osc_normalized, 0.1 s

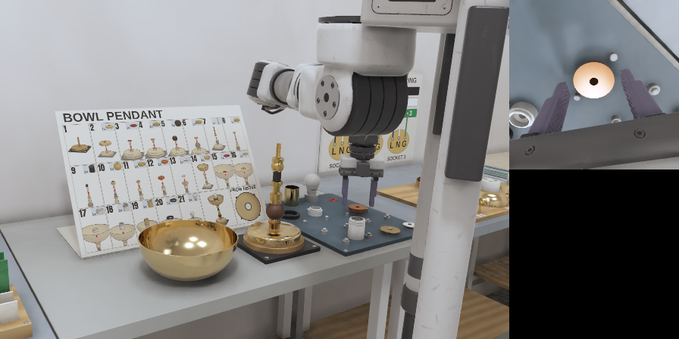R 269 -599 34, -1 1 -100, -98 -22 1, 60. Base. Camera 179 738 425, 27 -93 -23, -96 -28 4

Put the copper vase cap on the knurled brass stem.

[0.000, 0.000, -0.029, 0.000, 0.000, 0.000, -0.09, 0.000, 0.000, 0.000]
